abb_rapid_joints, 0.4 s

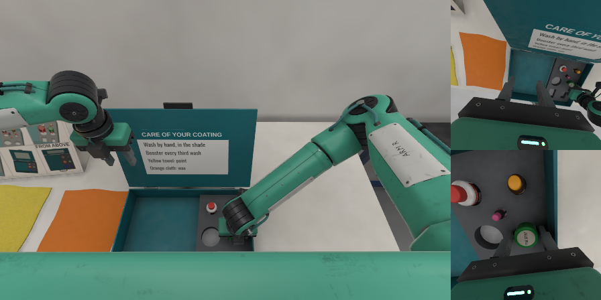R joints 73 13 -130 116 -129 62 -60, 305 -36 48, 1 0 -100, 1 -100 0, 56. L joints 95 64 -102 132 87 -83 68, 422 269 328, 0 0 -100, -1 -100 0, 47. Torso joints 809. Base. Head 0 54. Camera 128 2 789, 58 0 -82, 0 -100 0
T_ROB_R: MoveAbsJ [73.3,12.6,-130.1,116.2,-129.2,62.3,-60.4], vmax, fine, tool0;
T_ROB_R: g_MoveTo 55.8;
T_ROB_L: MoveAbsJ [95.3,63.9,-101.8,132.2,86.8,-83.2,67.8], vmax, fine, tool0;
T_ROB_L: g_MoveTo 46.5;
Set_torso [808.7];
Set_base [0.0,0.0,0.0];
Set_head [-0.1,54.5];

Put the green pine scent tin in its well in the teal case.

T_ROB_R: MoveAbsJ [76.0,13.0,-128.5,119.6,-126.8,64.2,-59.9], vmax, fine, tool0;
Set_base [0.0,-0.1,0.0];
